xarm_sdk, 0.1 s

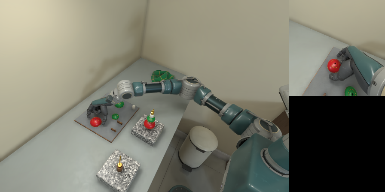R 690 86 812, -9 41 -91, 98 21 0, 47, tips 15 4 125, 15 89 126, 6 43 74, -10 40 66, -21 39 60. Camera 286 387 1429, 35 -66 -67, -81 -57 14
arm.set_servo_cartesian([690.2, 85.9, 811.9, -180.0, -24.6, 101.9])
arm.set_gripper_position(415)
arm.move_thumb(15.0, 4.3, 124.6)
arm.move_index(15.3, 89.0, 125.7)
arm.move_middle(6.3, 43.3, 74.2)
arm.move_ring(-9.6, 40.5, 66.3)
arm.move_little(-21.0, 38.9, 59.6)

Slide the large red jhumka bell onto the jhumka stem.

arm.set_servo_cartesian([689.9, 87.7, 803.3, -180.4, -24.7, 102.1])
arm.move_thumb(14.5, 5.2, 125.0)
arm.move_index(15.3, 89.1, 125.7)
arm.move_middle(6.3, 43.3, 74.3)
arm.move_ring(-9.6, 40.2, 65.6)
arm.move_little(-20.8, 38.8, 59.6)
